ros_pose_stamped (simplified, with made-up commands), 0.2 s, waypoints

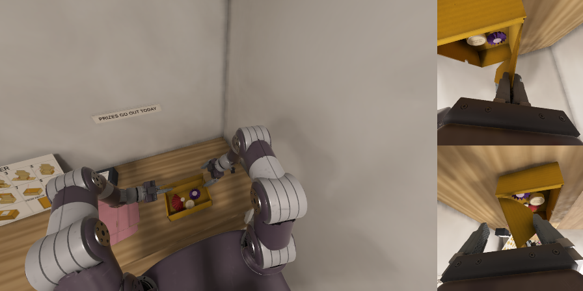R 468 -116 166, 26 59 -76, -97 15 -21, 94. L 468 81 160, 17 -88 -44, 90 -5 44, 9. Base. Camera 18 -29 859, 66 -24 -71, -35 -94 0
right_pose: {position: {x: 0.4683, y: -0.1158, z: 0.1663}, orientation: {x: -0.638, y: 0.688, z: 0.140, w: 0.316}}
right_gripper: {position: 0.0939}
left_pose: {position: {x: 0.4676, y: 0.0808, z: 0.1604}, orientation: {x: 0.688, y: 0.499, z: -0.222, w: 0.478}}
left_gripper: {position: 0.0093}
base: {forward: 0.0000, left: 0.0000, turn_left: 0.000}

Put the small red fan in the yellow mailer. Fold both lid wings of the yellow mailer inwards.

right_pose: {position: {x: 0.4500, y: -0.1314, z: 0.1577}, orientation: {x: -0.637, y: 0.689, z: 0.140, w: 0.315}}
left_pose: {position: {x: 0.4445, y: 0.0804, z: 0.1432}, orientation: {x: 0.716, y: 0.427, z: -0.122, w: 0.539}}
left_gripper: {position: 0.0000}
base: {forward: -0.0001, left: 0.0002, turn_left: 0.000}
